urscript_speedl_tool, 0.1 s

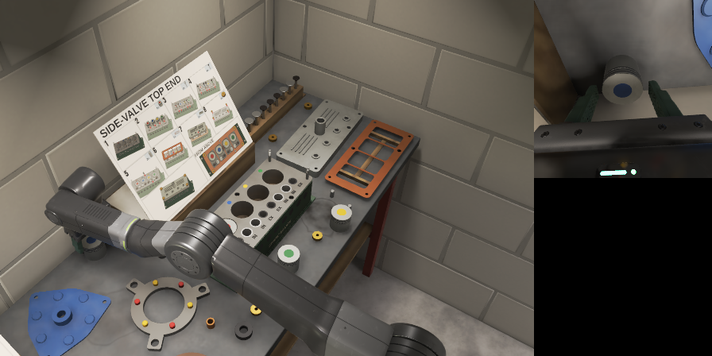R -451 1086 843, -18 98 11, -56 0 -83, 70. Base. Camera 1149, 0 71 70, 100 0 0

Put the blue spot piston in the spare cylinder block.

speedl(in_tool([0.003, 0.008, -0.002, 0.00, 0.00, 0.00]), a=5)
rq_move(186)
set_base([0.000, 0.000, 0.00])
